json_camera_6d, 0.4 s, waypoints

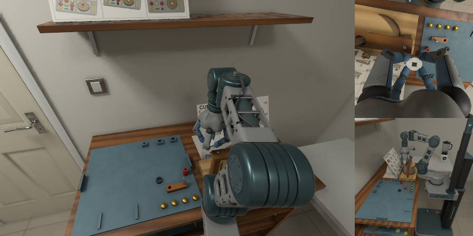R 128 93 622, 0 78 62, -90 -27 33, 35, tips 0 -26 157, 28 0 157, 0 29 157, -26 0 157. Base. Head -13 38. Camera 709, 0 -79 -62
{"arm": {"position": [0.128, 0.093, 0.622], "rotation": [-0.430, 0.561, -0.707, -0.903, -0.271, 0.334], "gripper": 0.035, "thumb": [0.000, -0.026, 0.157], "index": [0.028, 0.000, 0.157], "middle": [0.000, 0.029, 0.157], "ring": [-0.026, 0.000, 0.157]}, "base": [0.000, 0.000, 0.000], "head": [-0.229, 0.664]}

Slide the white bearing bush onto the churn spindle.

{"arm": {"position": [0.280, 0.044, 0.605], "rotation": [-0.442, 0.557, -0.703, -0.897, -0.273, 0.348], "gripper": 0.020, "thumb": [0.000, -0.021, 0.155], "index": [0.021, 0.000, 0.154], "middle": [0.000, 0.021, 0.154], "ring": [-0.018, 0.000, 0.154]}, "base": [0.000, 0.000, 0.000], "head": [-0.226, 0.663]}
